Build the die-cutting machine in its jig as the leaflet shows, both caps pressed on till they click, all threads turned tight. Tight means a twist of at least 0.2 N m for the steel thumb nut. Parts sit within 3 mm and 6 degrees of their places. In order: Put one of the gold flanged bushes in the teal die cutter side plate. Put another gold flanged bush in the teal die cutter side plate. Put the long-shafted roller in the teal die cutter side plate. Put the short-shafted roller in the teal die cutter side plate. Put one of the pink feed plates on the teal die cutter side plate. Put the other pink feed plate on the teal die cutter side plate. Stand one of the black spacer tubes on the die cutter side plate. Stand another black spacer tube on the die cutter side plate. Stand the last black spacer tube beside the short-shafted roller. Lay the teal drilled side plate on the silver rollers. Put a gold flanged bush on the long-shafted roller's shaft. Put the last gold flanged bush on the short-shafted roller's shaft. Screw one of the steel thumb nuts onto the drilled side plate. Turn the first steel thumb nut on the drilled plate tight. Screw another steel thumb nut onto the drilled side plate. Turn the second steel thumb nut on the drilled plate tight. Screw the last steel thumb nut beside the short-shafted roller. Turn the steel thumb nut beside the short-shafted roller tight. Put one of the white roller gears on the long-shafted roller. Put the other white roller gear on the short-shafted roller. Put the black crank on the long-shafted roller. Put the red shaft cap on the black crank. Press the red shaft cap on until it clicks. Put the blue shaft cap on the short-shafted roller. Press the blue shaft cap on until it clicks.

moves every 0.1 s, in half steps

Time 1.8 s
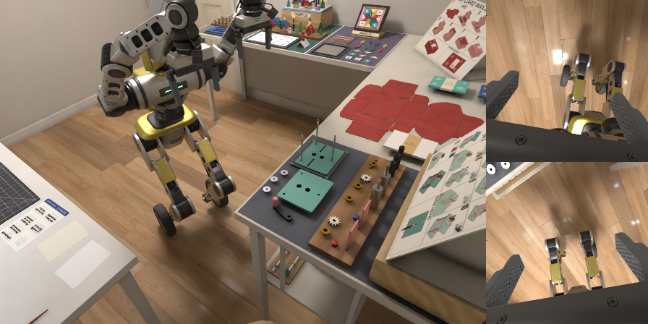C541 R460602438500600500418500443110e402582463 L503605516500600500418500443110e505579582

hold
R500498500 L500498500
R500490500e500490500 L500490500e500490500
R500480500e500478500 L500480500e500478500
R500470500e498468499 L500470500e500468500
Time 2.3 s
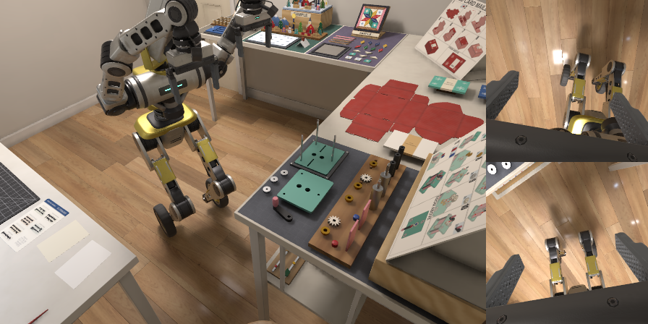C541 R460600438500600500418500443110e402579463 L503602516500600500418500443110e505577582

R500462500e500462500 L500462500e500462500
R500452500e507460502 L500452500e499456498
R500446500e513454517 L500446500e497454497
R500452500e508456512 L500452500e498456499
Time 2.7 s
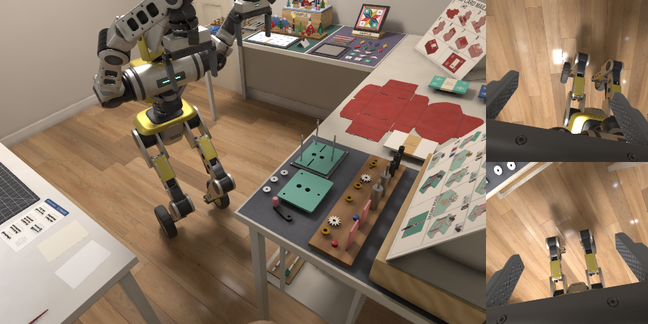C541 R460590438500600500418500443110e403571465 L503592516500600500418500443110e504568581

R500456500e501458504 L500458500e500458500
R500460500e499460498 L500460500e500460500
R500460500e501458502 L500460500e500460500
R500460500e500460500 L500462500e500460500
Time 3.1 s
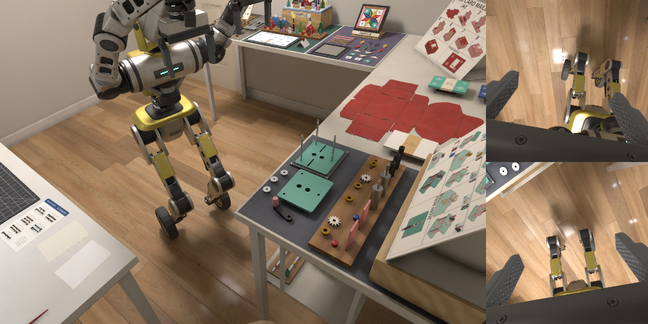C541 R460581438500600500418500443110e404561465 L503583516500600500418500443110e504559581

R502462499e498462494 L500462500e501460502
R500460500e499460496 L500460500e501458502
R500458500e501458502 L500458500e500458500
R500458500e500458500 L500458500e500458500
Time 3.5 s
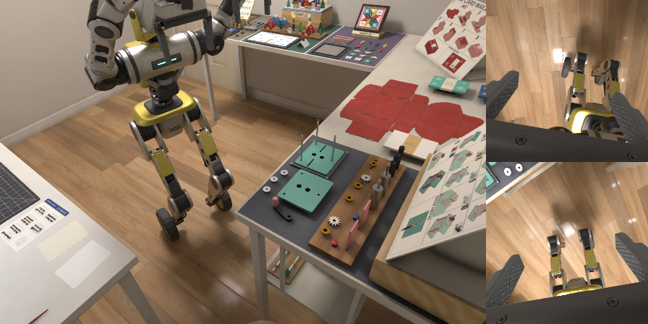C541 R460572438500600500418500443110e404552465 L503574516500600500418500443110e504550581

R500460500e499458498 L500458500e500458500
R499458498e501458502 L500458500e500458500
R500458500e501458502 L500458500e500458500
R501458502e500458500 L500460500e500460500
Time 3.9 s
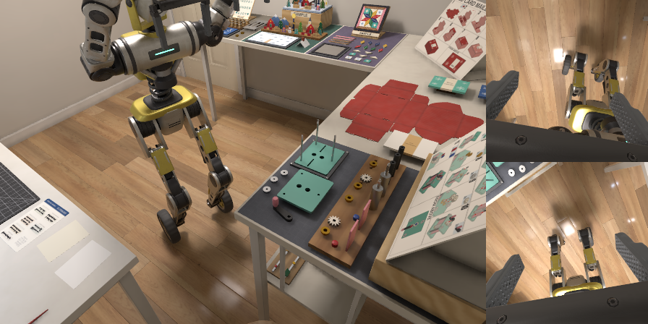C541 R460563438500600500418500443110e404543465 L503565516500600500418500443110e504540581

R500460500e499460496 L500460500e502460499
R499460498e499460498 L500460500e500460500
R500460500e500460500 L500460500e500460500
R500460500e500460500 L500460500e500460500
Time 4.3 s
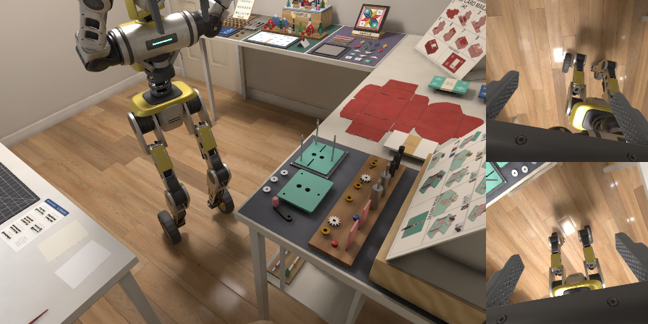C541 R460554438500600500418500443110e403535465 L503556516500600500418500443110e504532581

R500460500e500460500 L500460500e500460500
R500462500e498462494 L500462500e501460502
R500468500e491462488 L500468500e503462503
R500478500e488466487 L500478500e505470503
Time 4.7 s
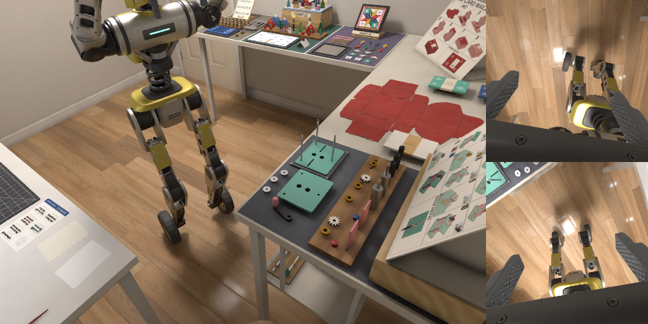C541 R460546438500600500418500443110e403526464 L503548516500600500418500443110e504523582

R500488500e494480493 L500490500e502484501
hold
hold
hold
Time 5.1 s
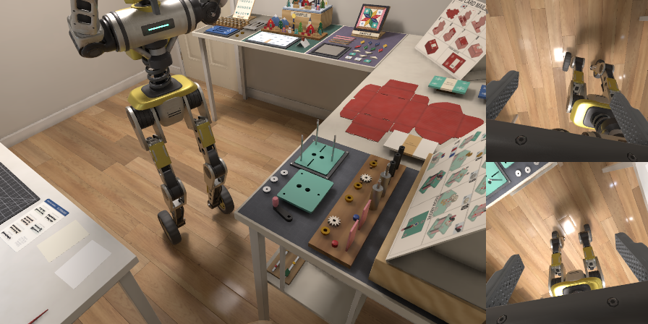C541 R460544438500600500418500443110e402524463 L503547516500600500418500443110e505521582

hold
L500498500 B500500495
B500500482
R499500498 B500500464
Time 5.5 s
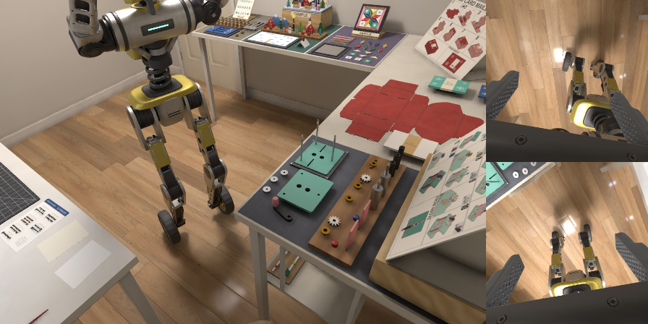C541 R457544437500600500416500446110e400524463 L502547513500600500416500446110e506521580

R497500497 L499498496 B500500448
B500500440
L498500499 B500500441
B500500450
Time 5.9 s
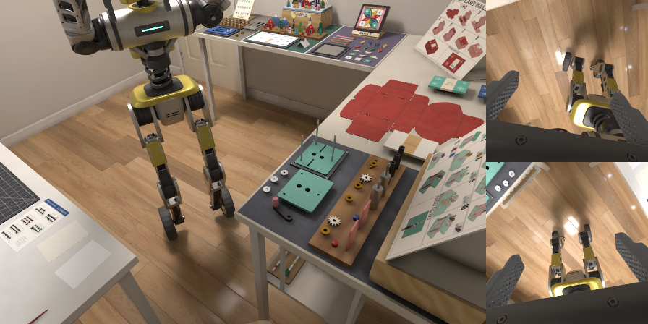C541 R439544430500600500409500460110e386524465 L496547498500600500409500460110e510521562

B500500466
B500500484
R502500501 L503500503 B505500497
B514500502
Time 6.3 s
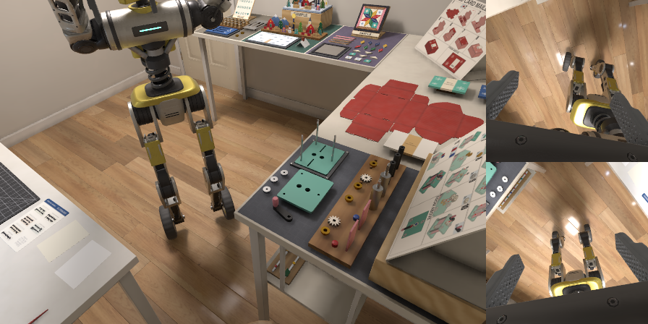C541 R432544427500600500406500466110e382524466 L493547492500600500406500466110e511521555

R503500497 B525500501
B535500500
B544500499
B552500500
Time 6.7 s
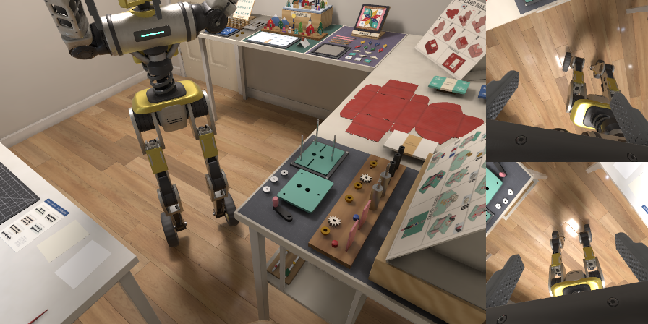C541 R438544412500600500406500466110e387524453 L498547477500600500406500466110e516521542

L501500498 B558500500
R501502498 B563500500
B566500499
B567500499
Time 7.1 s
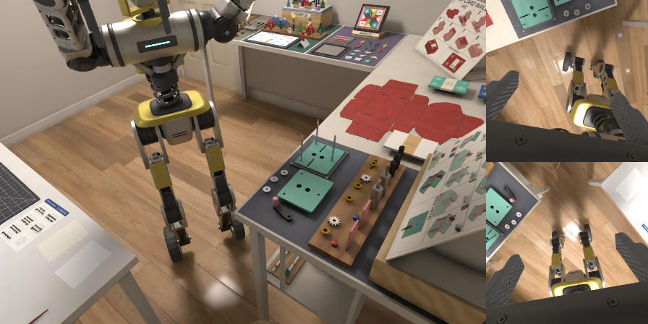C541 R448544385500600500406500466110e396524428 L508547450500600500406500466110e525521517

B567500499
B565500500
B561500500
B556500500
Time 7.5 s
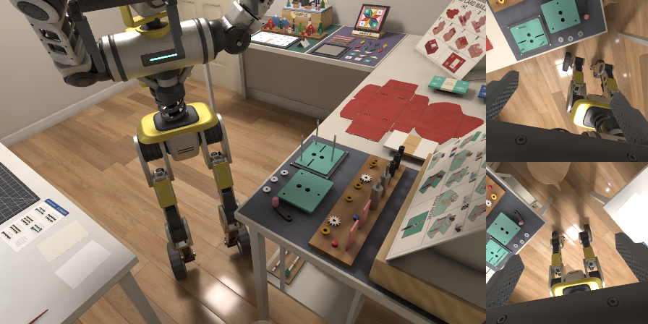C541 R457544359500600500406500466110e406524401 L518547424500600500406500466110e535521490

B549500500
B541500500
B531500499
B521500499
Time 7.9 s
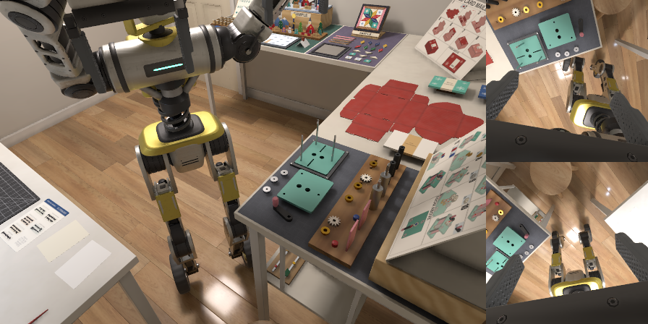C541 R463545344500600500406500466110e412524384 L523547409500600500406500466110e542521473

B510500500
hold
B500500502
B500500503
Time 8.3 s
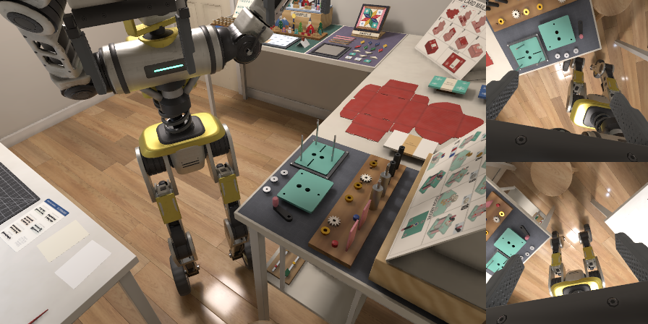C541 R464544343500600500406500465110e413524381 L524547408500600500406500466110e542521471

B501500505
B501500506
B502500508
B502500509
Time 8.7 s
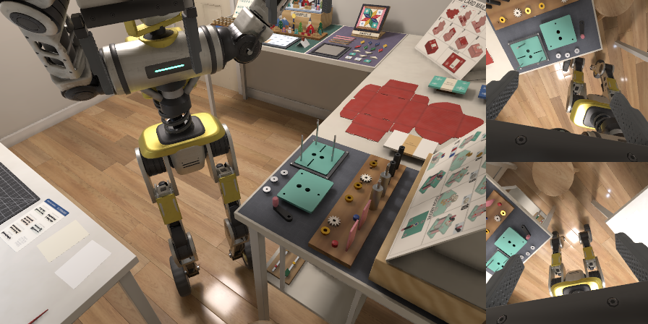C541 R466544343500600500407500464110e415524381 L525547409500600500407500464110e542521472

B501500511
B501500512
B502500513
B502500514
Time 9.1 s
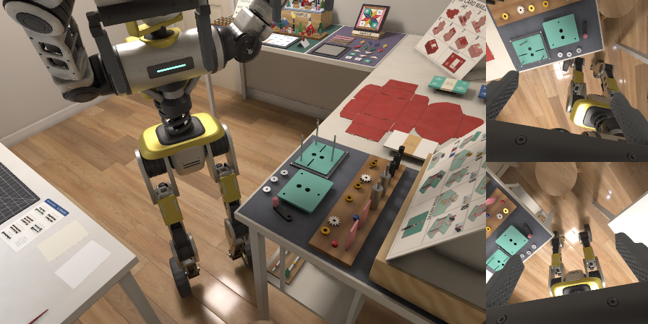C541 R470544343500600500408500461110e418524379 L527547411500600500408500461110e542521475

B502500515
B502500515
B502500516
B502500517
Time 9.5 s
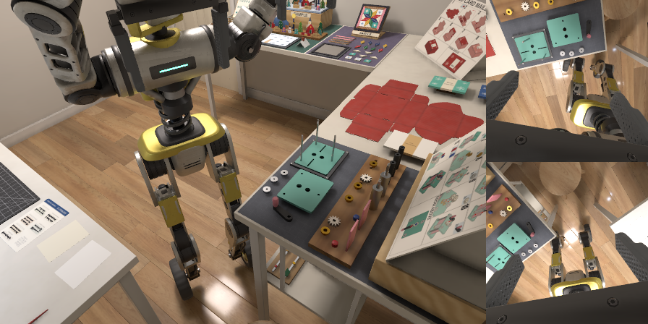C541 R476544344500600500410500456110e422524378 L529547414500600500410500456110e541521479

B502500518
B502500517
B502500517
B502500518
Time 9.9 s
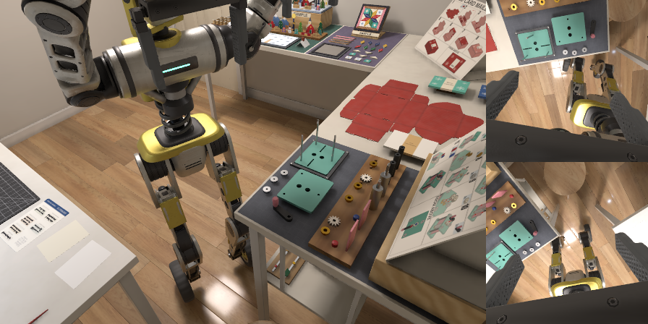C541 R483544346500600500413500451110e426524376 L532547419500600500413500451110e540521484

B502500518
B502500517
B502500516
B502500516
